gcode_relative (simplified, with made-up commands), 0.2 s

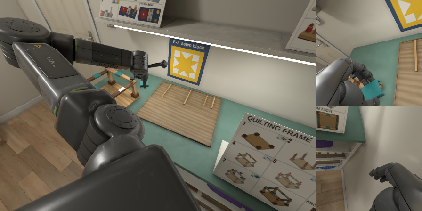R 277 -376 204, -25 4 -97, 95 -16 -26, 96, tips 15 -12 123, 21 106 124, 4 106 125, -13 107 122, -28 104 102. L 231 617 199, 3 10 -99, -33 -94 -10, 28, tips 15 -24 124, 24 -67 126, 6 -68 125, -10 -43 56, -22 -42 51. Base. Head 62 46. Camera 28 72 618, 32 62 -72, 88 -47 0

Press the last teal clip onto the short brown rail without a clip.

T2 G91 G1 X-18.4 Y16.6 Z-1.7 A-0.8 B0.2 C8.5 S13.1
